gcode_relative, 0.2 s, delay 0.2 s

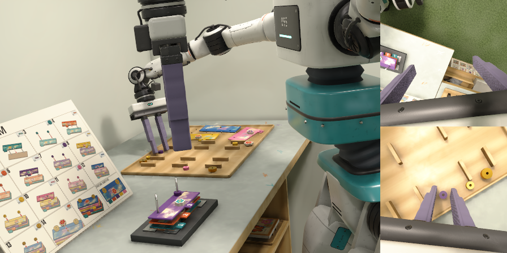R 470 -476 20, -16 34 -93, 91 41 0, 30. L 426 397 290, 0 0 -100, 0 100 0, 128. Base. Camera 447 1102 462, -5 -97 -23, -99 8 -11

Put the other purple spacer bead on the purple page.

T1 G91 G1 X0.0 Y0.0 Z0.0 A0.0 B0.0 C0.0 S12.2
